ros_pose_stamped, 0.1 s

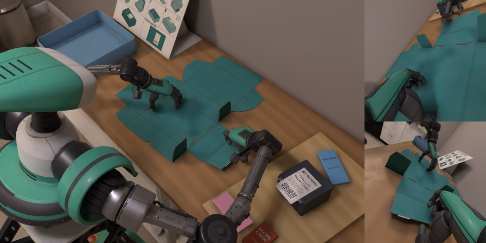R 534 -265 24, 4 14 -99, 25 96 14, 28, tips 17 17 106, 16 78 108, 6 44 74, -10 40 66, -22 39 60. L 527 63 17, 1 -1 -100, -78 62 -1, 70, tips 15 -3 124, 21 -88 126, 4 -89 125, -12 -90 122, -28 -92 108. Base. Camera -132 -768 1157, 43 49 -76, 70 -72 -6
right_pose: {position: {x: 0.5339, y: -0.2647, z: 0.0244}, orientation: {x: 0.124, y: 0.990, z: 0.072, w: 0.009}}
right_gripper: {position: 0.0282}
right_thumb: {thumb_x: 0.0171, thumb_y: 0.0174, thumb_z: 0.1064}
right_index: {index_x: 0.0160, index_y: 0.0775, index_z: 0.1078}
right_middle: {middle_x: 0.0061, middle_y: 0.0438, middle_z: 0.0742}
right_ring: {ring_x: -0.0103, ring_y: 0.0402, ring_z: 0.0662}
right_little: {little_x: -0.0217, little_y: 0.0391, little_z: 0.0598}
left_pose: {position: {x: 0.5268, y: 0.0628, z: 0.0167}, orientation: {x: -0.436, y: 0.900, z: -0.007, w: 0.001}}
left_gripper: {position: 0.0701}
left_thumb: {thumb_x: 0.0145, thumb_y: -0.0032, thumb_z: 0.1238}
left_index: {index_x: 0.0208, index_y: -0.0878, index_z: 0.1257}
left_middle: {middle_x: 0.0040, middle_y: -0.0888, middle_z: 0.1248}
left_ring: {ring_x: -0.0124, ring_y: -0.0900, ring_z: 0.1216}
left_little: {little_x: -0.0275, little_y: -0.0916, little_z: 0.1084}
base: {forward: 0.0000, left: 0.0000, turn_left: 0.000}

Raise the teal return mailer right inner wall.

right_pose: {position: {x: 0.5349, y: -0.2506, z: 0.0019}, orientation: {x: 0.125, y: 0.990, z: 0.071, w: 0.009}}
right_gripper: {position: 0.0284}
right_thumb: {thumb_x: 0.0163, thumb_y: 0.0170, thumb_z: 0.1068}
right_index: {index_x: 0.0160, index_y: 0.0774, index_z: 0.1073}
right_middle: {middle_x: 0.0061, middle_y: 0.0438, middle_z: 0.0735}
right_ring: {ring_x: -0.0099, ring_y: 0.0402, ring_z: 0.0661}
right_little: {little_x: -0.0212, little_y: 0.0394, little_z: 0.0600}
left_pose: {position: {x: 0.5262, y: 0.0641, z: 0.0067}, orientation: {x: -0.436, y: 0.900, z: -0.007, w: 0.001}}
left_gripper: {position: 0.0682}
left_thumb: {thumb_x: 0.0147, thumb_y: -0.0060, thumb_z: 0.1243}
left_index: {index_x: 0.0209, index_y: -0.0885, index_z: 0.1257}
left_middle: {middle_x: 0.0039, middle_y: -0.0887, middle_z: 0.1254}
left_ring: {ring_x: -0.0124, ring_y: -0.0895, ring_z: 0.1216}
left_little: {little_x: -0.0275, little_y: -0.0916, little_z: 0.1086}
base: {forward: 0.0001, left: 0.0000, turn_left: 0.000}
